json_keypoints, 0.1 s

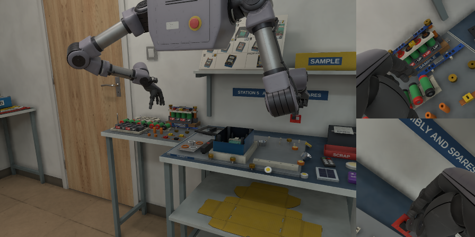R 411 -336 155, 9 0 -100, 100 1 9, 0, tips 15 43 124, 21 54 125, 5 54 126, -12 43 56, -28 40 51. L 275 360 178, 0 0 -100, -100 0 0, 96, tips 15 12 123, 26 -105 124, 5 -106 125, -16 -106 122, -40 -102 103. Base. Camera -954 -454 451, 85 47 -23, 48 -88 -3
{"right": {"points": [399.6, -335.7, 274.3, 400.5, -336.2, 153.9, 420.5, -336.1, 155.7], "thumb": [15.5, 42.7, 123.8], "index": [21.0, 54.1, 125.0], "middle": [5.0, 54.0, 125.9], "ring": [-11.7, 42.5, 55.6], "little": [-27.8, 40.2, 50.7]}, "left": {"points": [274.6, 360.1, 298.3, 216.6, 360.1, 178.3, 332.6, 360.1, 178.3], "thumb": [15.0, 12.0, 123.1], "index": [25.9, -105.4, 124.4], "middle": [5.0, -106.2, 125.3], "ring": [-16.1, -106.4, 121.7], "little": [-39.7, -102.0, 103.2]}, "base": [0.0, 0.0, 0.000]}

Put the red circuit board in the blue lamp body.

{"right": {"points": [399.7, -335.7, 281.3, 400.5, -335.9, 160.9, 420.4, -335.7, 162.7], "thumb": [17.9, 65.5, 113.7], "index": [20.0, 41.8, 119.8], "middle": [5.0, 39.5, 117.6], "ring": [-11.6, 42.6, 55.4], "little": [-27.5, 39.9, 50.8]}, "left": {"points": [274.6, 359.8, 298.2, 216.5, 359.7, 178.2, 332.5, 359.8, 178.2], "thumb": [15.0, 11.9, 123.1]}}
